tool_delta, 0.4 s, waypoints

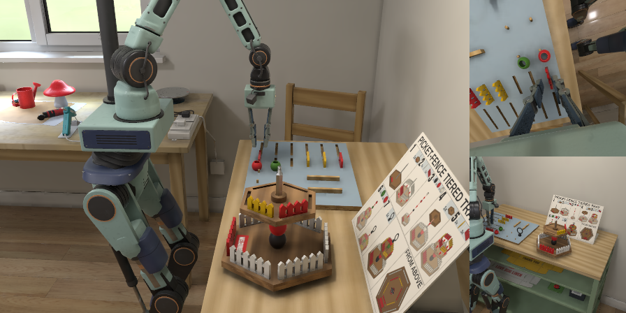R 73 604 1468, 0 100 0, -99 0 12, 24. Base. Camera 701, -1 41 91, 100 2 0

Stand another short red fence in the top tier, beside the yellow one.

R493503512500499500500 B500500500
